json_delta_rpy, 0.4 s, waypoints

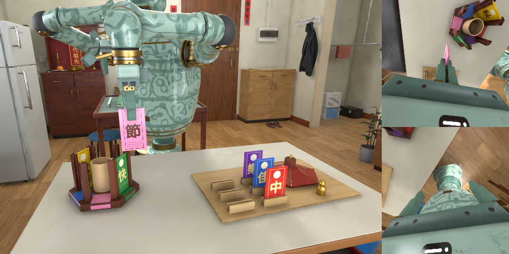R 285 -18 336, 0 0 -100, 0 -100 0, 110. L 584 291 259, 0 0 -100, -77 -64 0, 3. Base. Camera 1059 694 403, -86 -43 -28, -45 89 0

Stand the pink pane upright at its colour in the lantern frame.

{"right": {"position": {"x": -0.1, "y": -0.3, "z": 0.1}, "rotation": {"roll": 0.1, "pitch": 0.0, "yaw": 0.0}}, "left": {"position": {"x": 37.8, "y": -93.7, "z": -9.1}, "rotation": {"roll": -0.2, "pitch": -0.5, "yaw": -1.3}, "grip": 0.00}}
